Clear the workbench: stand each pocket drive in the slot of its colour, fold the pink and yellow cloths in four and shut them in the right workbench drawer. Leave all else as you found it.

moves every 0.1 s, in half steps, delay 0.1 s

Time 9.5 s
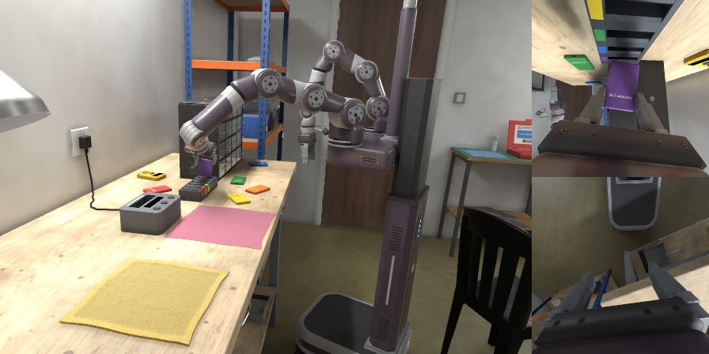C516 R553599667508600497460500408094e573477664 L449580576505552585403483516051e499510545

L511506500500500497500
L508506500498500490500
L500506503498500485500
L494508503496500480500
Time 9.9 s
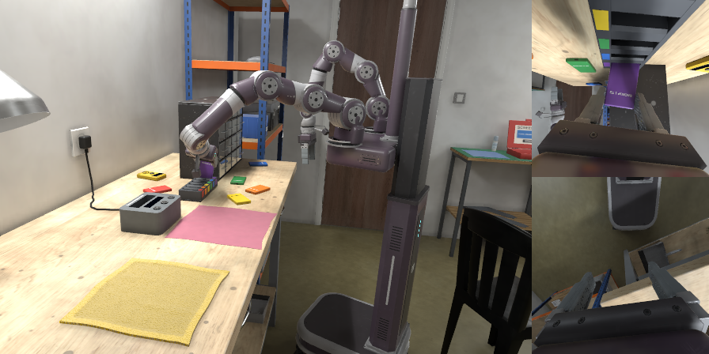C516 R553599667508600497460500408094e573477664 L450583576506553585402486516051e499511545

L492510503496500480500
L494514503498500485500
L499520504
L501520501
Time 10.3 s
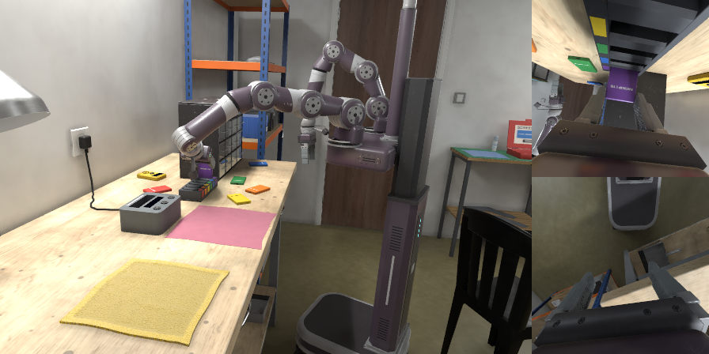C516 R553599667508600497460500408094e573477664 L448585576514553584401500517051e496520546

L500514500
L500508500
hold
hold
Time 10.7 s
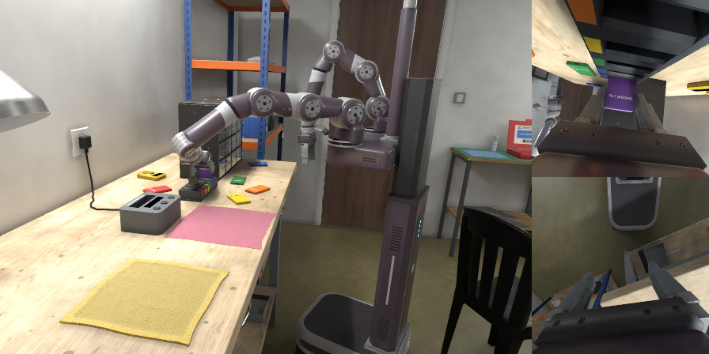C516 R553599667508600497460500408094e573477664 L447589576514553584401500517051e496524546

hold
hold
L504498501
L504496501
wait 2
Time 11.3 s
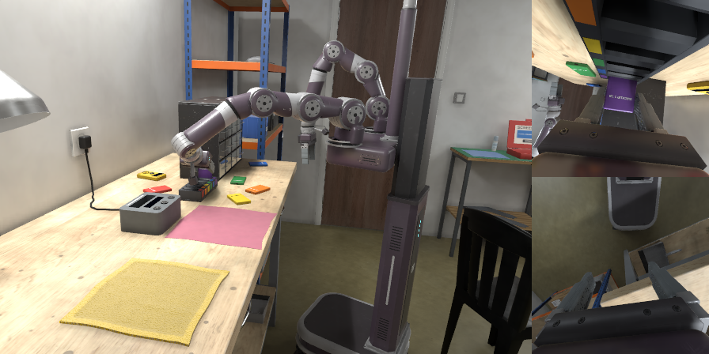C516 R553599667508600497460500408094e573477664 L447589576514553584401500517051e496524546

R503500500500500500482 L504498501500500500525
hold
hold
hold
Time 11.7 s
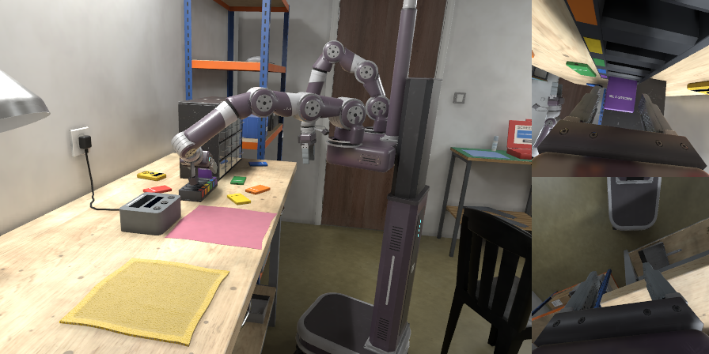C516 R553599667508600497460500408076e572477664 L447589576514553584401500517076e496524546

R500496500496506502500 L501488496
R499492499493518502500 L499472486
R493490496487532502500 L499456477499498504500
R484488494485542502500 L501450476496494510500
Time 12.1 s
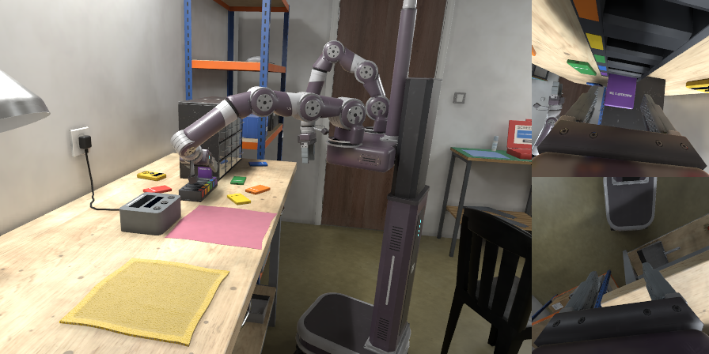C516 R553598667507600494455498411076e573476665 L447587575514553584401500516076e496523546

R476488491482548502500 L502454480494490519500
R470490491480550504500 L502466483491486524500
R469492493480552504500 L504476484487480532500
R464492494482552502500 L505478483484476535500
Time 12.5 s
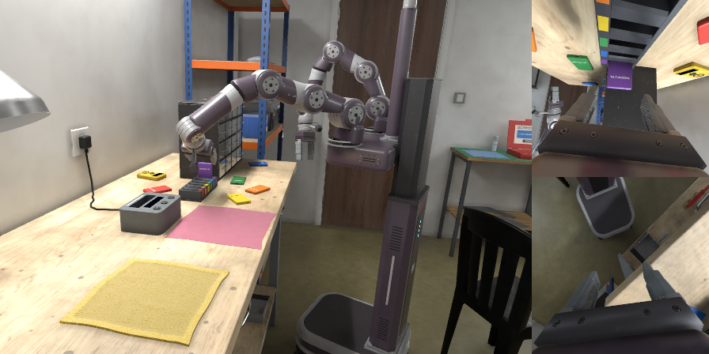C516 R547596665501598479428487432076e574477668 L446578570501557582401489509076e500508544

R462492494482550502500 L512476478482474537500
R460492493482550505500 L517474475477472536500
R460492496482550505500 L526472472474468531500
R460492496480550504500 L534472472471462525500
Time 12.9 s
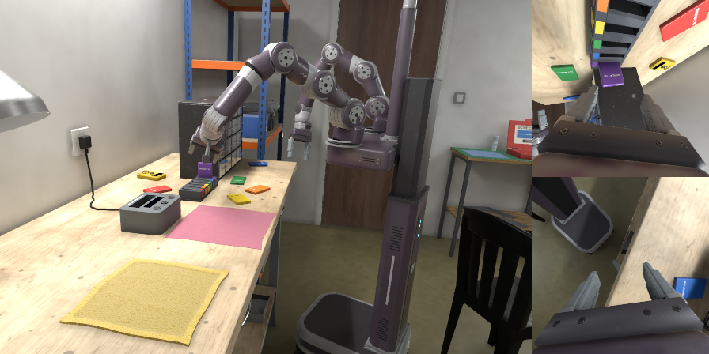C516 R539595663489594468408478467076e574478672 L448574566469564571408462493076e511488544

R457492499480550504500 L546476474469454515500e568416533
R457492499482552505500 L556480478472448501500e567422546
R457492499483552503500 L565484489477446490500e566432556
R456492500483550503500 L572488499479444481500e566442564
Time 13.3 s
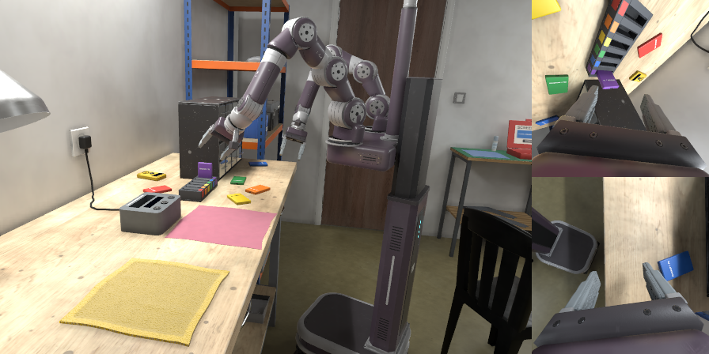C516 R529593663474588461404474507076e573480674 L457569560442571541418449474076e526470551

R455492502480550504500 L578490510483444474500
R456492503480550504500 L584494524483448468500
R456492503482550505500 L591498538483452465500
R458490504483552503500 L600504551483458462500
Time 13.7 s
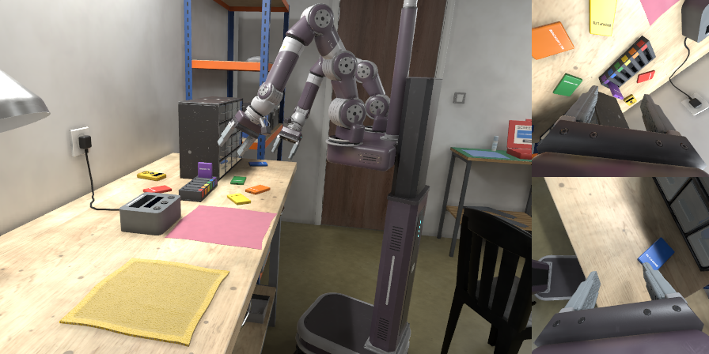C516 R519592663458582462414477545076e572482674 L473567561447584506426457449076e540459565

R459490506483552503500 L603508563484466464500
R461492504483550503500 L597512571487474467500
R459492506482550505500 L591520579493478466500
R461494507480550504500 L582526585504476466500
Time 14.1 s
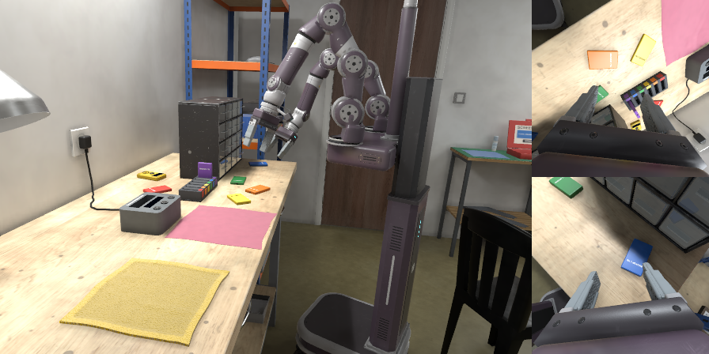C516 R509590664443577471438483577076e571484671 L495568573471594484432468434076e551457575

R465494506482550502500 L571530579514470467500
R470494505485548502500 L555532564522462471500
R479494505487540502500 L534528545523462475500
R489498503490530502500e506510484 L517522526519468482500e473508505
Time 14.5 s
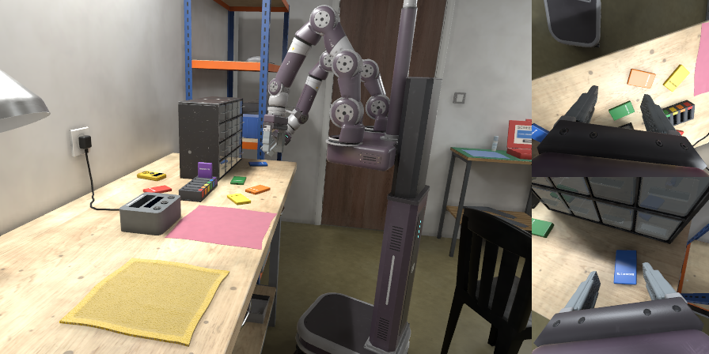C516 R501589666433572483470495595076e570486667 L511574588498599486443487419076e547458582

R494500503493520502500 L503514514514480491500e479510499
Le490504499
L500500503501498501500
R503498500
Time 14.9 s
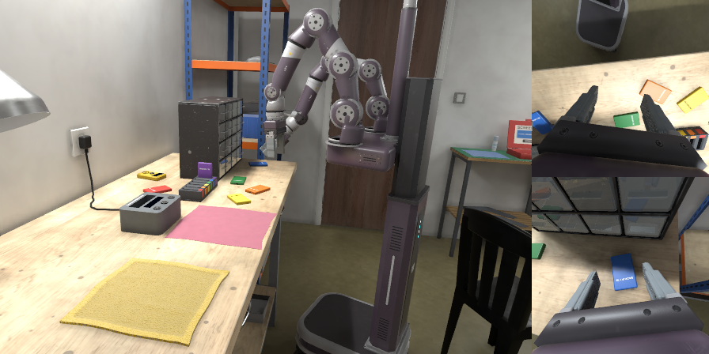C516 R499589666430571490486500599076e571487665 L513577591508600496456500410076e542460582

L500498500
R500512500
R496536502
R496554502500498500500
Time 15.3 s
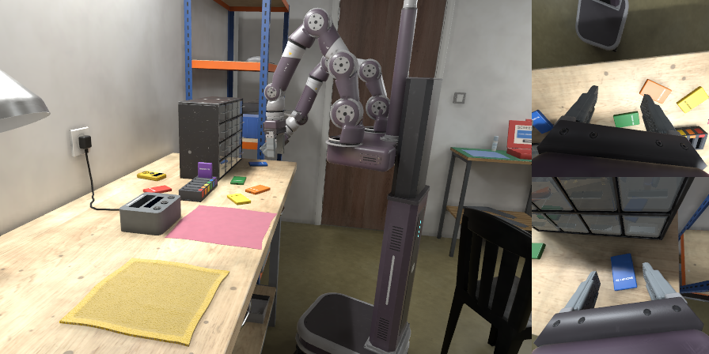C516 R499590666430571490485500599076e571488665 L513577592507600496456500410076e542460582

R499556501
R503546500
R506532500
R503516500
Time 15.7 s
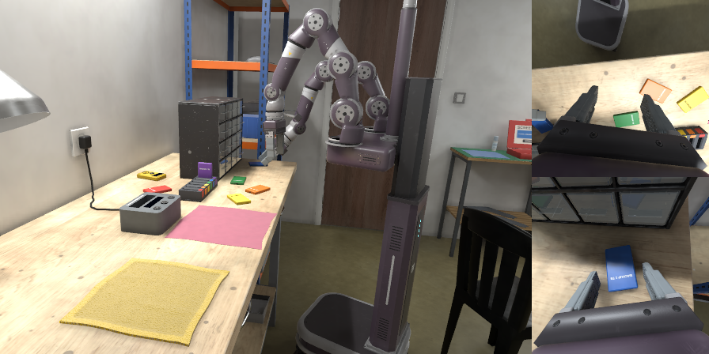C516 R498601667430571489485500599076e566498667 L512577592507600496456500410076e542460582

hold
hold
R504514498500500497460
R504514498500500497460
